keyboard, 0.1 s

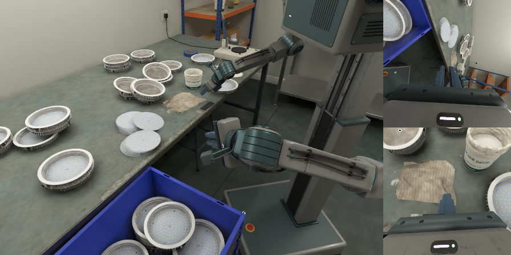R 58 609 1153, -53 77 36, 56 0 83, 0. L 51 409 504, -39 51 77, -20 -86 47, 12. Camera 1412, 0 59 81, 100 1 0

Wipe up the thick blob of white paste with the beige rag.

R> a5 r8 s14
